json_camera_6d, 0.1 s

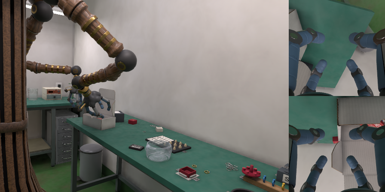R -296 108 1482, 39 68 63, -17 -62 77, 75, tips 0 -47 179, 47 0 179, 0 47 179, -47 0 179. L -528 73 1735, 3 97 25, -99 6 -12, 75, tips 0 47 179, 47 0 179, 0 -47 179, -47 0 179. Base. Camera 1270, 6 -99 -12
{"right": {"position": [-0.296, 0.108, 1.482], "rotation": [-0.905, 0.406, 0.124, -0.171, -0.615, 0.769], "gripper": 0.075, "thumb": [0.000, -0.047, 0.179], "index": [0.047, 0.000, 0.179], "middle": [0.000, 0.047, 0.179], "ring": [-0.047, 0.000, 0.179]}, "left": {"position": [-0.528, 0.073, 1.735], "rotation": [0.131, 0.242, -0.961, -0.991, 0.061, -0.119], "gripper": 0.075, "thumb": [0.000, 0.047, 0.179], "index": [0.047, 0.000, 0.179], "middle": [0.000, -0.047, 0.179], "ring": [-0.047, 0.000, 0.179]}, "base": [0.000, 0.000, 0.000]}

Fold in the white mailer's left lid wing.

{"right": {"position": [-0.331, 0.102, 1.520], "rotation": [-0.874, 0.471, 0.120, -0.251, -0.649, 0.718], "gripper": 0.074, "thumb": [0.000, -0.047, 0.179], "index": [0.047, 0.001, 0.178], "middle": [0.000, 0.047, 0.179], "ring": [-0.047, 0.000, 0.179]}, "left": {"position": [-0.527, 0.075, 1.788], "rotation": [0.140, 0.148, -0.979, -0.989, -0.030, -0.146], "gripper": 0.075, "thumb": [0.000, 0.047, 0.179], "index": [0.047, 0.000, 0.179], "middle": [0.000, -0.047, 0.179], "ring": [-0.047, 0.000, 0.179]}, "base": [0.000, 0.000, 0.000]}
